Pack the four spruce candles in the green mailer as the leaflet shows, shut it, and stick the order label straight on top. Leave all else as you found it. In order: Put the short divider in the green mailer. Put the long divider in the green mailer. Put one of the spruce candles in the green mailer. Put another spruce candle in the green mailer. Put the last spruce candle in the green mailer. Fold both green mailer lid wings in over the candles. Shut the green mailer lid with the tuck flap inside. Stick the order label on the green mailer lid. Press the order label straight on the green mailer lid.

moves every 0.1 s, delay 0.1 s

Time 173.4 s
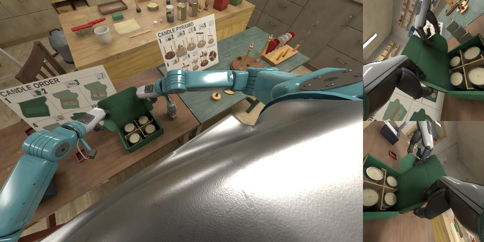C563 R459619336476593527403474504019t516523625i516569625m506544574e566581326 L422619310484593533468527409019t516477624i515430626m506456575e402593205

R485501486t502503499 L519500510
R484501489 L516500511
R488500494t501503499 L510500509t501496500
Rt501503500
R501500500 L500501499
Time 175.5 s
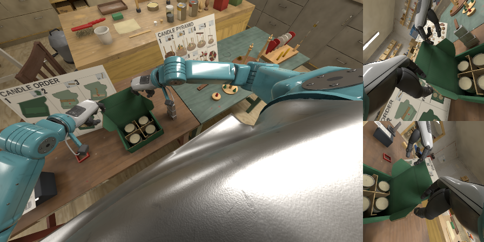C563 R460603336477594526404475508013t515527624i515566626m506544574e565575330 L418607308484593532470526408023t515479624i515426626m506456575e396587204

R494472495493512501500t500504500i500496500 L481496507495493490500
R489478496494515502500t500503499i501495499m500500499 L486495516494491488500
R486486497495516501500t500501500i500498500m500499500e471505501 L491495519494491488500
R484492497496517501500t500501499i500497499e468506499 L495496515496493490500e500496519
R482495497496517501500t500505499i501494498m500500498 L497496511497495493500
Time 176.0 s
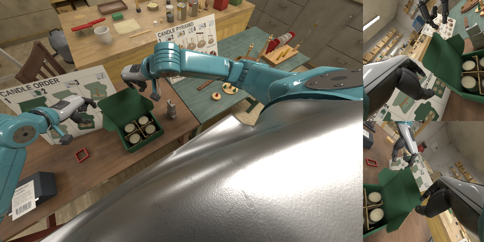C563 R456593334481596521409475533007t515531624i516562625m506544574e553576331 L412605313498597522486522403028t515483624i515423626m506456575e395585213

R482496497496517501500t500499500i500499500m500501500
R482496498496517501500t500503499i500496499m500500499 L500500502500499498500
R482496498497517501500t501507498i501494498m500500497
R482496497497517502500t500499501i500503501m500500501 L499500500500500500500
R483496497497517502500i499506502
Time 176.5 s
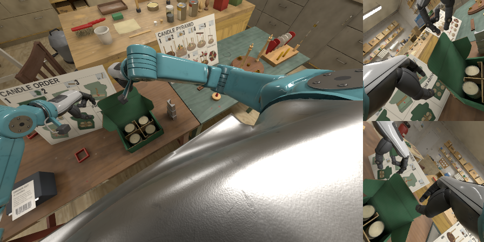C563 R445591332486597519427477564000t516536622i517555623m506544572e535579327 L411604315502598521491521403028t515483624i515423626m506456575e395584215

R483498498496517501500m500500502 L500500500
R485503498497515501500m500500501
R488508498498512501500
R493515498499507500500
R497519499499503500500
